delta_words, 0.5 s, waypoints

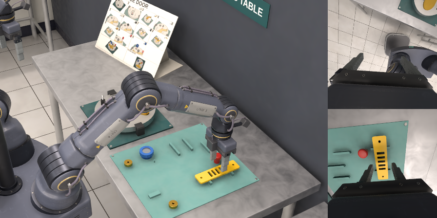R 193 1109 1183, 0 100 0, 49 0 -87, 54. L -537 863 1495, 0 100 0, 70 0 -72, 110. Base. Camera 1172, 0 60 80, 100 -1 0

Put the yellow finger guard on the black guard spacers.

R down 42 away 4 tipaway 0 L right 0 B500500500
